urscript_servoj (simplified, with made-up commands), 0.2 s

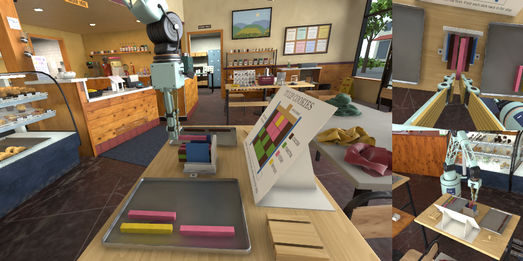R joints -23 29 107 -1 45 58, 683 278 131, -1 -1 -100, -56 -83 2, 12. Torso joints 58. Base. Camera 489 -356 367, 38 86 -33, 90 -42 -5
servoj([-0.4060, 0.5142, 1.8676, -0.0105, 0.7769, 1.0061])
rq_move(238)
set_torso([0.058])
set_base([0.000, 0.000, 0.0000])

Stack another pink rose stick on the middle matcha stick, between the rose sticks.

servoj([-0.4046, 0.5321, 1.8945, -0.0010, 0.7131, 0.9967])
rq_move(240)
set_base([0.000, 0.000, -0.0001])
